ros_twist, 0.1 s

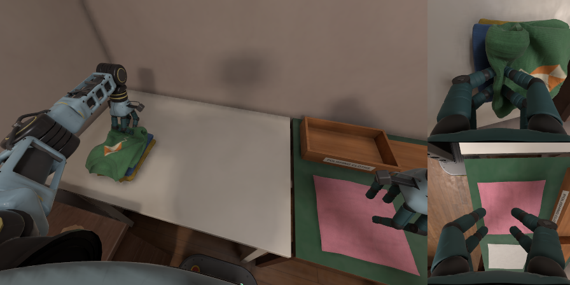R 345 -326 191, 0 0 -100, 100 -2 0, 40, tips 19 -28 131, 19 28 131, -19 28 131, -19 -28 131. L 501 472 73, -26 -1 -97, -97 -2 26, 1, tips 19 9 128, 19 -8 127, -19 -11 129, -19 8 128. Base. Head 14 52. Camera 126 19 594, 60 15 -78, 25 -97 0

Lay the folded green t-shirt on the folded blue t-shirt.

right_twist: {linear: {x: 0.000, y: 0.000, z: 0.000}, angular: {x: 0.00, y: 0.00, z: 0.00}}
right_gripper: {position: 0.040}
right_thumb: {thumb_x: 0.000, thumb_y: 0.000, thumb_z: 0.000}
right_index: {index_x: 0.000, index_y: 0.000, index_z: 0.000}
right_middle: {middle_x: 0.000, middle_y: 0.000, middle_z: 0.000}
right_ring: {ring_x: 0.000, ring_y: 0.000, ring_z: 0.000}
left_twist: {linear: {x: 0.021, y: 0.004, z: -0.002}, angular: {x: 0.02, y: -0.07, z: 0.00}}
left_gripper: {position: 0.000}
left_thumb: {thumb_x: 0.000, thumb_y: 0.000, thumb_z: 0.000}
left_index: {index_x: 0.000, index_y: 0.000, index_z: 0.000}
left_middle: {middle_x: 0.000, middle_y: 0.000, middle_z: 0.000}
left_ring: {ring_x: 0.000, ring_y: 0.000, ring_z: 0.000}
cmd_vel: {linear: {x: 0.000, y: 0.000}, angular: {z: 0.00}}
head: {pan: 0.00, tilt: 0.00}
